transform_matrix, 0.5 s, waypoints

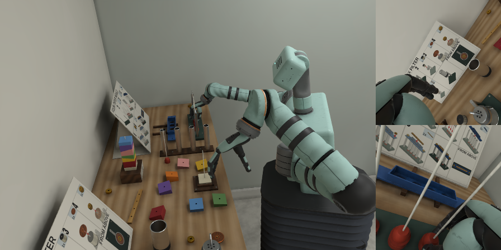R 594 -427 918, 3 27 -96, 100 -6 2, 8, tips 14 25 104, 13 54 105, 6 38 52. L 247 420 1222, -9 20 -98, -93 -37 1, 81, tips 13 10 103, 18 -89 104, 3 -90 105. Base. Camera 120 1108 1748, 28 -83 -47, -96 -28 -9
right matrix: 0.051 0.998 0.034 0.594 0.961 -0.059 0.270 -0.427 0.272 0.018 -0.962 0.918; gripper: 0.008; thumb: 0.014 0.025 0.104; index: 0.013 0.054 0.105; middle: 0.006 0.038 0.052
left matrix: 0.357 -0.930 -0.087 0.247 -0.909 -0.367 0.196 0.420 -0.214 0.009 -0.977 1.222; gripper: 0.081; thumb: 0.013 0.010 0.103; index: 0.018 -0.089 0.104; middle: 0.003 -0.090 0.105
base: 0.000 0.000 0.000

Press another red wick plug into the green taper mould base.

right matrix: 0.052 0.998 0.030 0.594 0.961 -0.058 0.270 -0.427 0.271 0.015 -0.962 0.906; gripper: 0.000; thumb: 0.015 0.047 0.096; index: 0.017 0.032 0.096
left matrix: 0.357 -0.930 -0.087 0.247 -0.909 -0.367 0.196 0.421 -0.215 0.009 -0.977 1.222
base: 0.000 0.000 -0.001
